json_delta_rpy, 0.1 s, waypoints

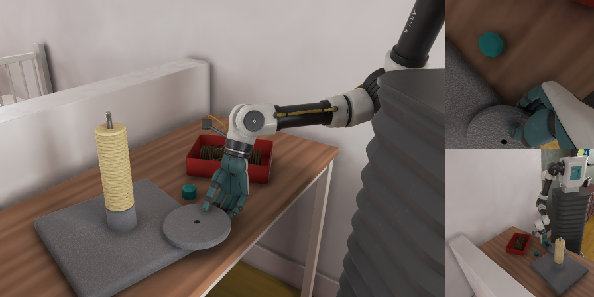R 396 -270 43, 58 67 -45, -30 -34 -89, 16, tips 15 31 125, 21 62 126, 4 62 126, -12 65 121, -28 61 109. Base. Camera 455 419 536, -12 -89 -44, -99 12 1

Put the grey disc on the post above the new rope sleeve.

{"arm": {"position": {"x": 0.4, "y": -0.6, "z": 9.4}, "rotation": {"roll": 2.3, "pitch": -3.0, "yaw": 0.0}, "grip": 0.00, "thumb": {"thumb_x": 2.0, "thumb_y": 22.9, "thumb_z": -8.0}, "index": {"index_x": -0.9, "index_y": -12.2, "index_z": -4.1}, "middle": {"middle_x": -0.1, "middle_y": -5.8, "middle_z": -3.1}, "ring": {"ring_x": 0.0, "ring_y": -2.5, "ring_z": -0.5}, "little": {"little_x": 0.8, "little_y": -1.3, "little_z": -0.2}}, "base": {"forward": -0.1, "left": 0.0, "turn_left": 0.0}}
